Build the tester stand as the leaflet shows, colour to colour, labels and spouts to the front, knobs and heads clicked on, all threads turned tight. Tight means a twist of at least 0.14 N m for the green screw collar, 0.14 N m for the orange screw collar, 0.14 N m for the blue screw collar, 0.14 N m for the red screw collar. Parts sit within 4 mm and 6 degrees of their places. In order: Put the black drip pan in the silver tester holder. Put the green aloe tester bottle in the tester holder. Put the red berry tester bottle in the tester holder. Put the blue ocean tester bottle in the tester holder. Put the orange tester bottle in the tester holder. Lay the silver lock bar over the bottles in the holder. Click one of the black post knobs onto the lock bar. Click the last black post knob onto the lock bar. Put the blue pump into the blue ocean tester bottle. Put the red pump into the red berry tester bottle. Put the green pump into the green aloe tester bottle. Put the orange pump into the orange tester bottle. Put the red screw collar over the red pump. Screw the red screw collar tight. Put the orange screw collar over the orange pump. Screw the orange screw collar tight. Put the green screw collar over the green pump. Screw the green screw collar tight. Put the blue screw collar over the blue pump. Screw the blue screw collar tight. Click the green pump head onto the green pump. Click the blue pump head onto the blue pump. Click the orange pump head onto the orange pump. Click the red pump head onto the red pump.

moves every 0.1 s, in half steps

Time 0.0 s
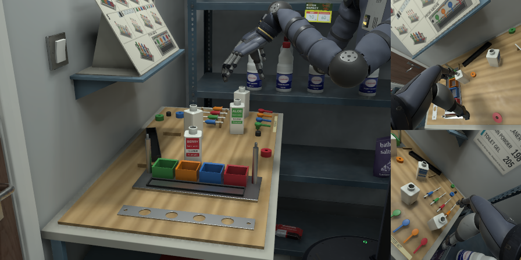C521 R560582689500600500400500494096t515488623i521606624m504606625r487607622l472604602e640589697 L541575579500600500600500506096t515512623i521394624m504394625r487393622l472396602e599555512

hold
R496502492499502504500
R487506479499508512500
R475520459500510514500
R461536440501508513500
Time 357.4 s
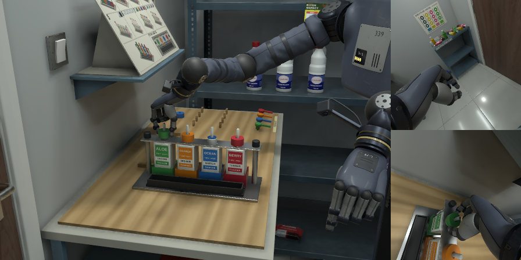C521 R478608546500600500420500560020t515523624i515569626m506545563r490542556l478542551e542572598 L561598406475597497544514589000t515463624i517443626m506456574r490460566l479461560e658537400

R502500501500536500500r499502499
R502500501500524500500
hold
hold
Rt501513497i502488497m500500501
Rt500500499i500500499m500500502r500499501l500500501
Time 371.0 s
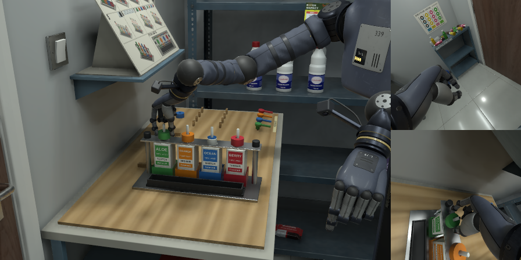C521 R478608546500600500433500574013t502527625i529565626m506545569r490542562l479541556e542572592 L561598406475597497544514589000t515463624i517443626m506456574r490460566l479461560e658537400

Rt514511497i491489496
Rt514513496i492488496
Rt513514496i493487496
Ri495486496
Rt503499500i497502500
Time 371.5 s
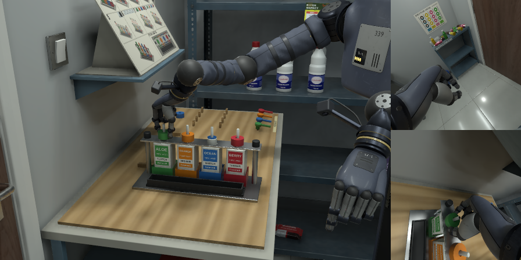C521 R478608546500600500433500574020t515522625i516568625m506545569r490542562l479541556e542572592 L561598406475597497544514589000t515463624i517443626m506456574r490460566l479461560e658537400

Rt500497499i499505500
Rt498496499i501505500
Rt493498500i506503500
Rt486502500i513498500
Rt482508500i518493500
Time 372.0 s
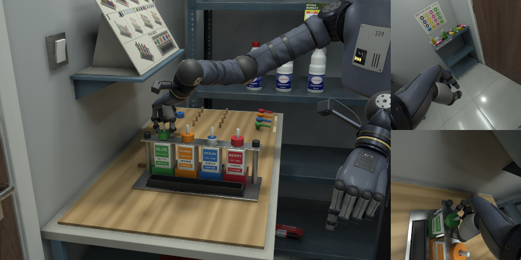C521 R478608545500600500433500574026t509518624i521573626m506545569r490542562l479541556e542572592 L561598406475597497544514589000t515463624i517443626m506456574r490460566l479461560e658537401

Rt484510500i514491500
Rt494511500i506490499
Rt505513500i497488498
Rt511514500i492486497
Rt512509500
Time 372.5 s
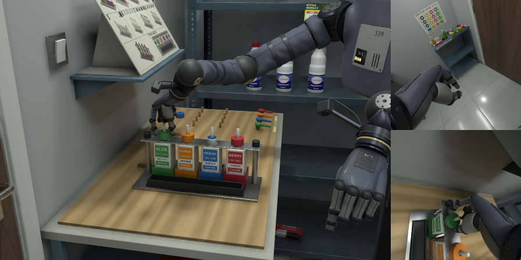C521 R478608545500600500433500574007t497531624i533562625m506545569r490542562l479541556e542572592 L561598406475597497544514589000t515463624i517443626m506456574r490460566l479461560e658537400

Rt512507500i493489497
Rt512507500i492490497
Rt513508499i491490496
Rt514509498i491490496
Rt515510497i491489495
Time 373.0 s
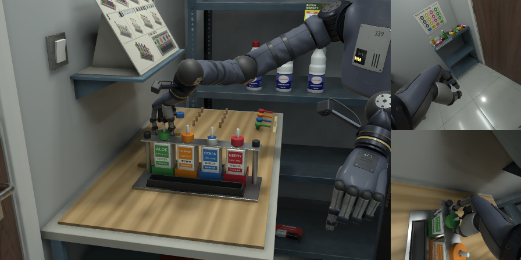C521 R478608546500600500433500574014t502526625i527565626m506545569r490542562l479541556e542572592 L561598406475597497544514589000t515463624i517443626m506456574r490460566l479461560e658537400

Rt514512497i491488496
Rt513513496i492487496
Rt511515496
Rt504500499i496501499
Rt502498500i498504500
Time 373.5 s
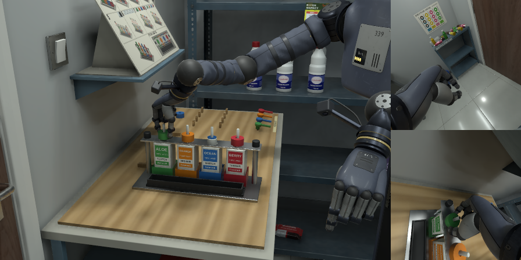C521 R478608546500600500433500574021t514521625i516569626m506545569r490542562l479541556e542572592 L561598406475597497544514589000t515463624i517443626m506456574r490460566l479461560e658537400

Rt500496500i499505500
R500500500t497497500i503503500
Rt489500500i510500500
Rt483505500i517495500
Rt482509499i517491500
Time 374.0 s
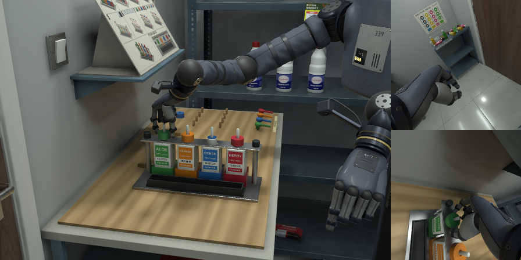C521 R478608545500600500433500574024t505519625i525572626m506545569r490542562l479541556e542572592 L561598406475597497544514589000t515463624i517443626m506456574r490460566l479461560e658537401

Rt490510500i510490500
Rt500512500i500488499
Rt509514500i493486497
Rt511514499i491486496
Rt512508500i492490497
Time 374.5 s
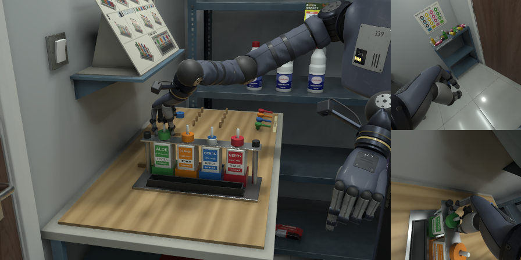C521 R478608545500600500433500574007t497531624i533561626m506545569r490542562l479541556e542572592 L561598406475597497544514589000t515463624i517443626m506456574r490460566l479461560e658537401

Rt512507500
Rt513507499i492490496
Rt514508498i492490496
Rt515509497i491490495
Rt515511497i491489496
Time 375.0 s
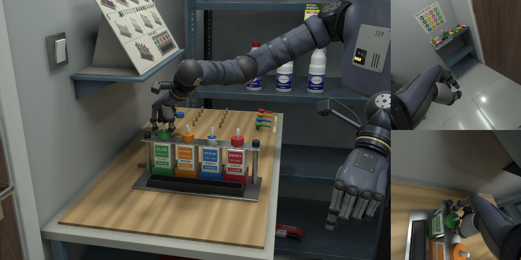C521 R478608546500600500433500574015t504525625i527566626m506545569r490542562l479541556e542572592 L561598406475597497544514589000t515463624i517443626m506456574r490460566l479461560e658537400

Rt513513497i491488496
Rt511514496i493487496
Rt509515496
Rt502499499i497502500
Rt500496500i499505500
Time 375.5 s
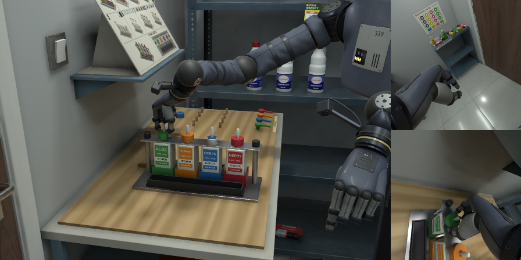C521 R478609546500600500433500574020t516522625i515569626m506545569r490542562l479541556e542572592 L561598406475597497544514589000t515463624i517443626m506456574r490460566l479461560e658537400

Rt497496500i501505500
Rt492498500i508502500
Rt485503500i515497500
Rt482508500i518492500
Rt486510500i512491500
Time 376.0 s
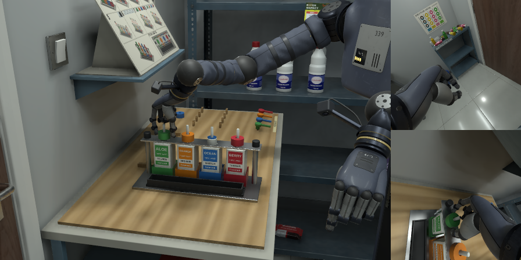C521 R478608545500600500433500574022t501521625i529570626m506545569r490542562l479541556e542572592 L561598406475597497544514589000t515463624i517443626m506456574r490460566l479461560e658537401

Rt496511499i504490499
Rt506514500i495487498
Rt511514499i492485496
Rt512508500i492489497
Rt512508500
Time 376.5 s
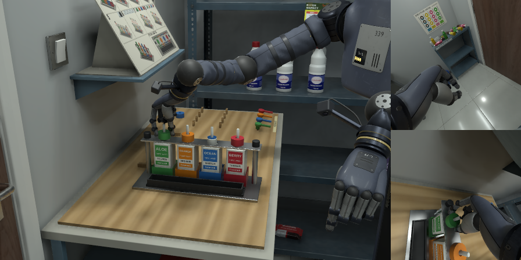C521 R478608545500600500433500574007t498531624i533562626m506545569r490542562l479541556e542572592 L561598406475597497544514589000t515463624i517443626m506456574r490460566l479461560e658537400

Rt513507499i492490496
Rt513508499i492490496
Rt514509498i491490496
Rt514510497i491489496
Rt514512497i491488496
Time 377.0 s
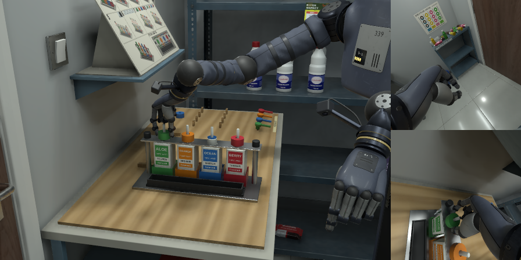C521 R478608546500600500433500574016t506525625i525567626m506545569r490542562l479541556e542572592 L561598406475597497544514589000t515463624i517443626m506456574r490460566l479461560e658537400

Rt512513496i492487496
Rt510515496
Rt503499499i496501499
Rt500497500i498504500
Rt499496500i500505500
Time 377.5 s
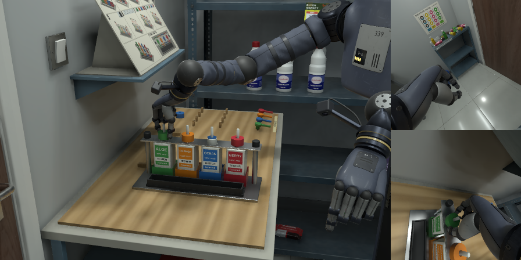C521 R478608546500600500433500574022t515521625i515571626m506545569r490542562l479541556e542572592 L561598406475597497544514589000t515463624i517443626m506456574r490460566l479461560e658537400

Rt495497500i505503500
Rt487501500i512499500
Rt482506500i517494500
Rt483510499i515491500
Rt492511500i508491500
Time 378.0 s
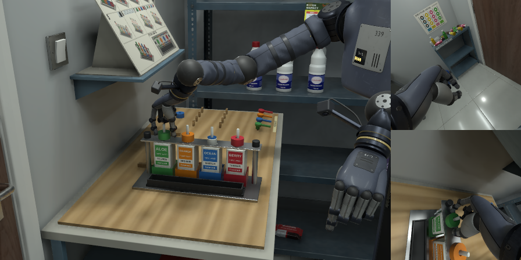C521 R478608545500600500433500574019t498523625i532568626m506545569r490542562l479541556e542572592 L561598406475597497544514589000t515463624i517443626m506456574r490460566l479461560e658537401

Rt503512500i499488499
Rt510514500i493486497
Rt513509500i492488497
hold
Rt512507499i491489496
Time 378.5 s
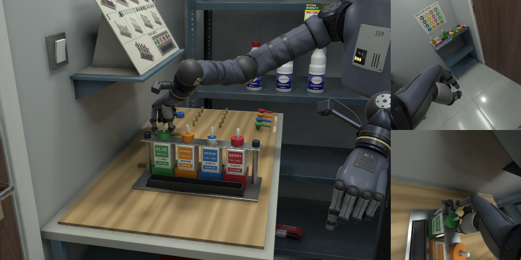C521 R478608546500600500433500574009t499530625i532563626m506545569r490542562l479541556e542572592 L561598406475597497544514589000t515463624i517443626m506456574r490460566l479461560e658537400

Rt512508499i491490496
Rt513509498i491490496
Rt513510497i491489495
Rt513512497i491488496
Rt512513496i492487496
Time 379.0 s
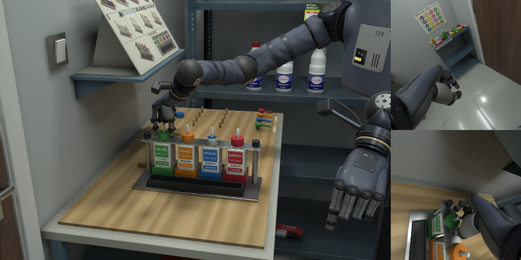C521 R478608546500600500433500574018t508524625i522567626m506545569r490542562l479541556e542572592 L561598406475597497544514589000t515463624i517443626m506456574r490460566l479461560e658537400

Rt511514496i495487496
Rt504500499i496501499
Rt501498500i498503500
Rt500496500i499505500
Rt497497500i502503500
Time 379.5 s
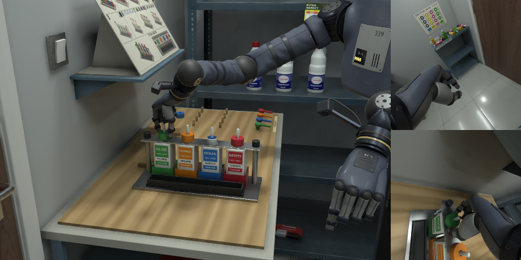C521 R478608545500600500433500574023t515520625i515572626m506545569r490542562l479541556e542572592 L561598406475597497544514589000t515463624i517443626m506456574r490460566l479461560e658537400

R502500501t491499500i509501500
Rt484504500i516496500
Rt482509500i518492500
Rt488510500i511491500
Rt498512500i502489499
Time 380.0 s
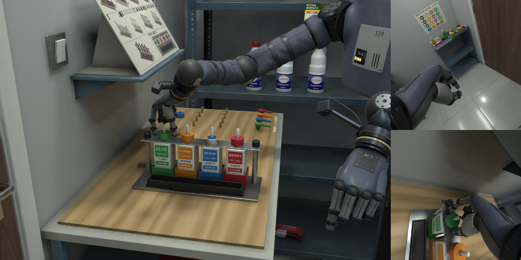C521 R478608546500600500433500574016t495525625i534567626m506545569r490542562l479541556e542572592 L561598406475597497544514589000t515463624i517443626m506456574r490460566l479461560e658537401

Rt508514500i494486498
R500500500t511514499i491485496
Rt512508500i492488497
Rt513507500i492489496
Rt513507499i491489496
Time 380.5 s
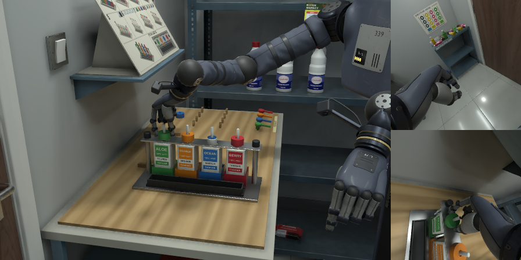C521 R478608546500600500433500574009t499530625i532563626m506545569r490542562l479541556e542572592 L561598406475597497544514589000t515463624i517443626m506456574r490460566l479461560e658537400

Rt513508498i490490495
Rt513510497i490489495
Rt513511497i491489496
Rt513513496i493488496
Rt512514496i494487496
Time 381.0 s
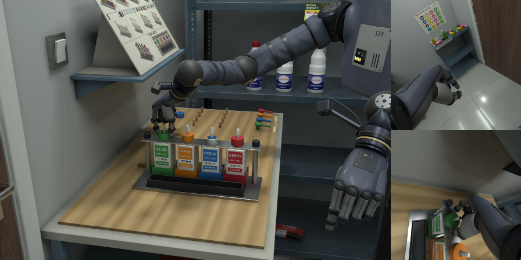C521 R478609546500600500433500574018t509523625i521568626m506545569r490542562l479541556e542573592 L561598406475597497544514589000t515463624i517443626m506456574r490460566l479461560e658537400

Rt510515496i496486496
Rt504499500i496502500
Rt502496500i498505500
Rt501496500i500505500
Rt495497500i506502500
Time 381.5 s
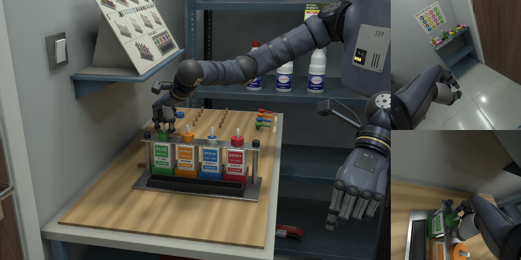C521 R478608546500600500433500574024t514520624i515573626m506545569r490542562l479541556e542572592 L561598406475597497544514589000t515463624i517443626m506456574r490460566l479461560e658537400

Rt487502500i513497500
Rt482507500i518493500
Rt484509499i514491500
Rt494511500i506490500
Rt504513500i496488498
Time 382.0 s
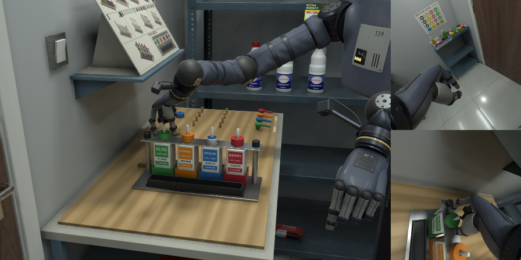C521 R478608546500600500433500574013t494527624i535565626m506545569r490542562l479541556e542572592 L561598406475597497544514589000t515463624i517443626m506456574r490460566l479461560e658537401

Rt511515500i492485497
Rt512509500i492488497
Rt512507500i492489497
Rt513507499i492490496
Rt513507499i491490496
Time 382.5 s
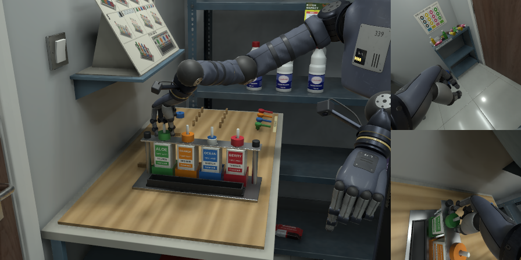C521 R478608546500600500433500574009t498530624i531563626m506545569r490542562l479541556e542572592 L561598406475597497544514589000t515463624i517443626m506456574r490460566l479461560e658537400

Rt515508498i491490495
Rt516508498i490490496
Rt517509498i491489496
Rt518511497i492488496
Ri494487496
